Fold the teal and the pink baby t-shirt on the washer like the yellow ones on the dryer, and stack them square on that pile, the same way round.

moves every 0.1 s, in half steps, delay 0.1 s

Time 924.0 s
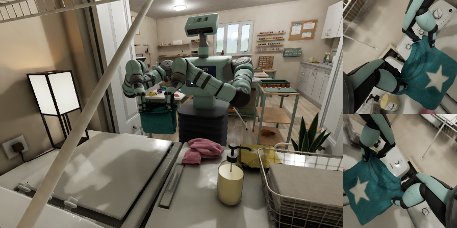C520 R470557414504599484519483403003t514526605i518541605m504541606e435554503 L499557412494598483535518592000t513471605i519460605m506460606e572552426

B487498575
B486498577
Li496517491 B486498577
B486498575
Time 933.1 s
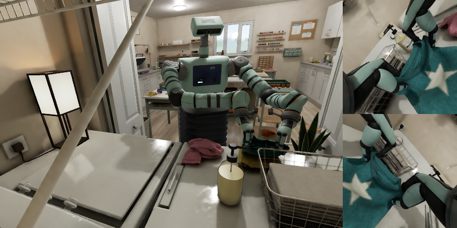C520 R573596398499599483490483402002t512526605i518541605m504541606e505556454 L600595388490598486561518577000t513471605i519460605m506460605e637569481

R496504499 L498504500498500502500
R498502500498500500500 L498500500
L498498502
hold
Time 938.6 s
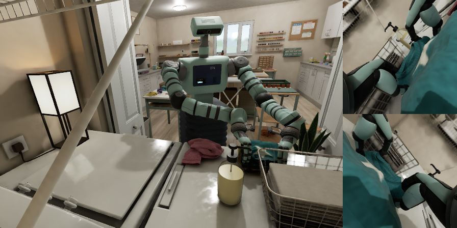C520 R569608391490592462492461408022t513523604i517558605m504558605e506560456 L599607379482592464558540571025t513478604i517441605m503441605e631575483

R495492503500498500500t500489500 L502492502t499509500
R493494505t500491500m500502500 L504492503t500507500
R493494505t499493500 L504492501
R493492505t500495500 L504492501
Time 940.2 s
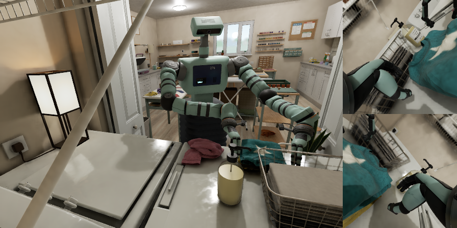C520 R559603396492593465493465407043t513511604i518567605m504567605e493561456 L609603377483593467559536572043t512488604i517433605m503433605e634569479

R493472521506500497500 L514470514506500499500
R495470522506500497500 L514470516506500499500
R497472522508500497500 L514472518508500497500
R499472522508500497500 L514472518509500495500
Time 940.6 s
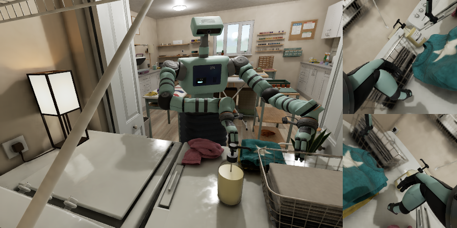C520 R558598400494595470492469405043t513511604i518568605m504567605e490560455 L613598379484595472559532574044t512489604i517432605m503432605e638567480

R501472522508502497500 L512470518508500497500
R501472522508502497500 L512472518508500497500
R501474522508500497500 L511474520508500497500
R501474522508500497500 L509474519506500497500
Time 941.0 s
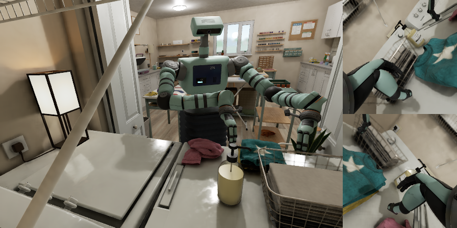C520 R558592405496597476491476403043t513511604i518568605m504567605e489560455 L616592383487597478560525576044t512489604i517432605m503432605e642565481

R501476520506500497500 L509474519506500497500
R501478520506500499500e501490496 L507476519506500497500
R501480518506500499500 L506478517506500499500
R500482514504500499500 L504482513
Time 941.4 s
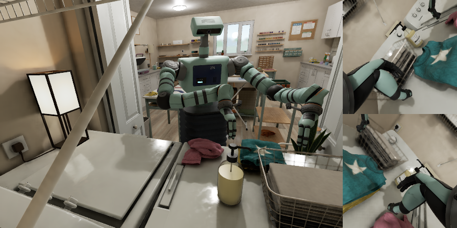C520 R559588409498598481491481402043t513511604i518568605m504567605e489559455 L618588387490598483560520577044t512489604i517432605m503432605e645564482

R499490510 L503490508502500498500
hold
hold
R500496502 L497496504
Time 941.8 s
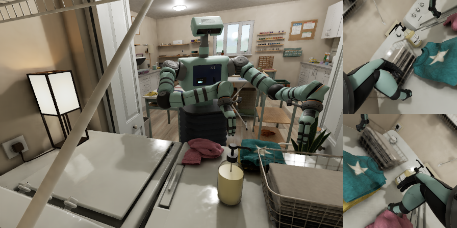C520 R559586411498599483491483402043t513511604i518568605m504567605e489558455 L619586388490598485560518578044t512489604i517432605m503432605e647563482

R508496501 L491496509500502500500
R518498501502498498500 L484496514502504500500
R524498501 L479496517502506500500
R526498502502496498500 L477498519502506500500
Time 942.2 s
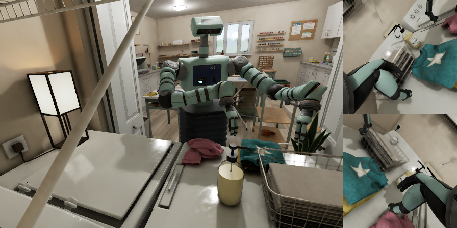C520 R562586411499599484491484402043t513511604i518568605m504567605e491558454 L617586390490599486562517577044t512489604i517432605m503432605e647564483

R530498502502496498500 L475498523502508500500
R530498500503496496500 L472498524504508501500
R532500500503496496500 L472500524504508501500
R532502500502496498500 L471502522504508501500
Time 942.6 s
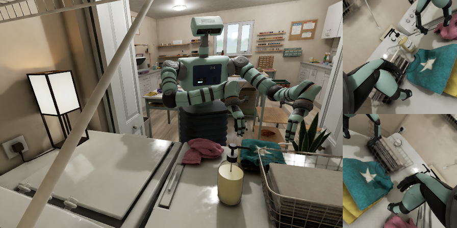C520 R569586410501599487494487401043t513511604i518568605m504567605e496557454 L612586395489599489566516574044t512489604i517432605m503432605e647565484

R532504500503494496500 L473502522504510499500
R529504498503494496500 L473502522504510499500
R526506500503496496500 L475504521504510501500
R522508501503496496500 L477506519504510501500
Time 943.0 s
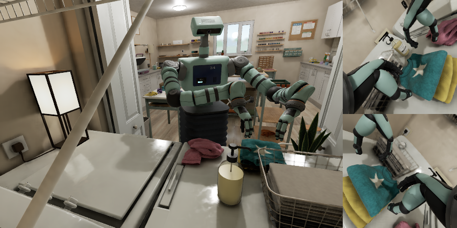C520 R576588410503599489497489401043t513511604i518568605m504567605e502557454 L606587399489599493571513569044t512489604i517432605m503432605e647567484

R518508503503494496500 L482508516504510499500
R512508500503494496500 L484508512504510499500
R508510501503496496500 L486508510506510501500
R502512502503496496500 L491510507504510501500
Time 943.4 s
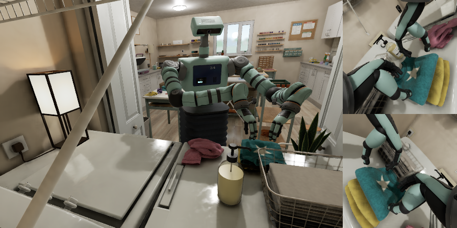C520 R580591410506599491501491400043t513511604i518568605m504567605e504557454 L602590402489599497576511564044t512489604i517432605m503432605e646568484

R500518502 L495514503502506500500
R500524502 L497520504
R497528504 L499526504500502498500
R497530504e500506502 L500532502
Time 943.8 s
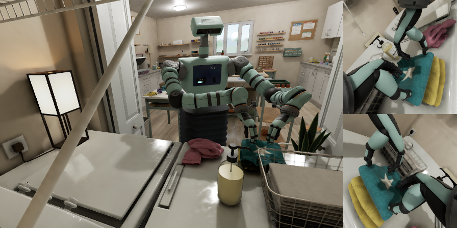C520 R581596410507599492502492400043t513511604i518568605m504567605e504559455 L602594403489599499579510561044t512489604i517432605m503432605e644568484

R498532502500500500500 L498534502500500500500
R498530502 L498534502
R500526502 L498530502
R498520502 L497524504
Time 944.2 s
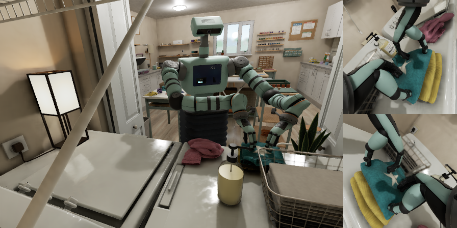C520 R581603410507599493502492400043t513511604i518568605m504567605e504561456 L602602402489599499579509561044t512489604i517432605m503432605e642571485

R497510504 L497512504
L498502502
hold
hold
hold
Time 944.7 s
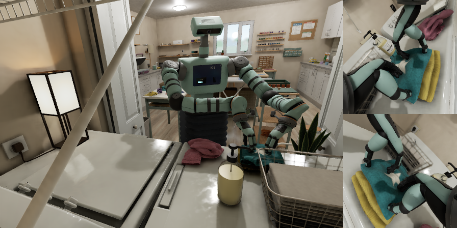C520 R581605410507599493502492400043t513511604i518568605m504567605e504562457 L602605403489599499579509561044t512489604i517432605m503432605e642573486

Rt499499501
R498498502
R498500502 L498500502
L498504502
R498500502 L498504502
R498500500 L500502502t501500501m500500501
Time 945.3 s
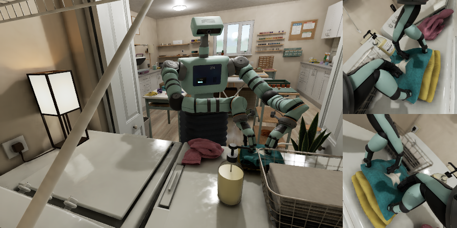C520 R581606410507599493502492400044t513511605i518568605m504567605e504563457 L601606403489599499579509561044t512489604i517432605m503432605e641573486

R498500502t500500499 L500502502
R500500502
L498500502
R498500502 L498502502i500500501
